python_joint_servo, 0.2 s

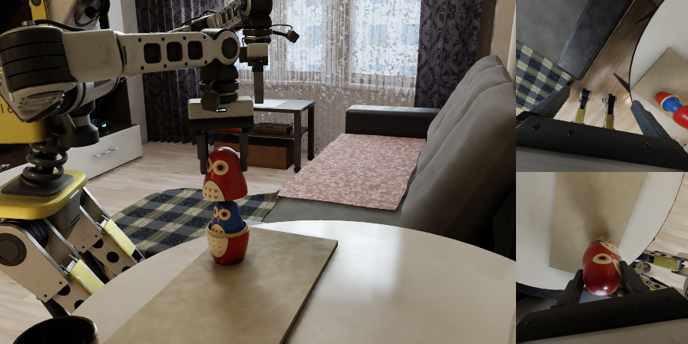R joints 120 61 -113 109 -75 89 127, 409 -281 201, 0 0 -100, -99 -15 0, 62. L joints 106 15 -85 77 -77 103 -116, 472 40 278, 0 0 -100, 0 -100 0, 110. Torso joints 330. Base. Camera 490 -1098 458, -2 95 -31, 100 1 -3
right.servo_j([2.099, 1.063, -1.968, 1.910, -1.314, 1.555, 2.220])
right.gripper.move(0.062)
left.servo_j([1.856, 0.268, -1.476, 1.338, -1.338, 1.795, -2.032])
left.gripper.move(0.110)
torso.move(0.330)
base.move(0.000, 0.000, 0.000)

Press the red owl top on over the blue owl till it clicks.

right.servo_j([2.099, 1.063, -1.967, 1.911, -1.315, 1.555, 2.218])
right.gripper.move(0.052)
